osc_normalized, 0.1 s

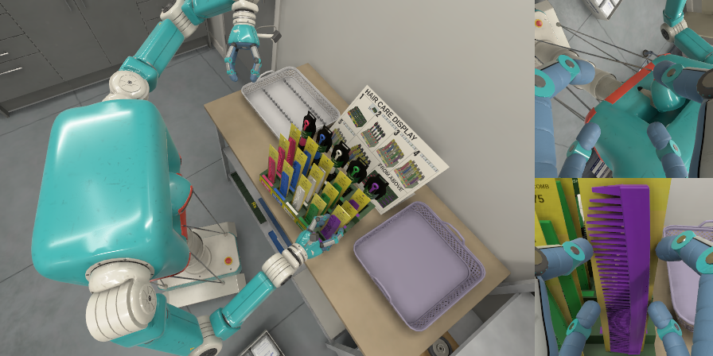R 548 -172 203, 90 42 -12, 22 -68 -70, 62, tips 0 -37 122, 38 0 123, 0 38 123, -36 0 123. L 366 234 460, -17 -69 -71, 56 -66 50, 60, tips 0 37 123, 36 0 123, 0 -37 123, -36 0 123. Base. Camera 276 -353 981, 14 44 -89, 97 -23 4

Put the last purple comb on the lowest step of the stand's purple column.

[0.000, 0.002, -0.003, -0.007, 0.012, 0.000, 0.27, 0.000, 0.000, 0.000, 0.000, 0.000, 0.000, 0.000, 0.000, 0.000, 0.000, 0.000, 0.000, 0.000, 0.000, 0.000, 0.000, 0.000, 0.000, 0.05, 0.000, 0.000, 0.000, 0.000, 0.000, 0.000, 0.000, 0.000, 0.000, 0.000, 0.000, 0.000, 0.000, 0.000, 0.000]
